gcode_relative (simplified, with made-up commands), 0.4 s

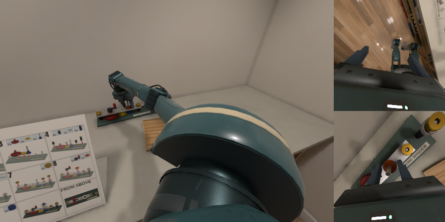R 567 -600 68, 8 -29 -96, -97 -23 -1, 45. L 306 294 338, 0 0 -100, 0 -100 0, 110. Base. Head -66 34. Camera 66 -81 490, 34 -75 -56, -91 -41 0

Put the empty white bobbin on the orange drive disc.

T1 G91 G1 X-0.9 Y-0.3 Z31.5
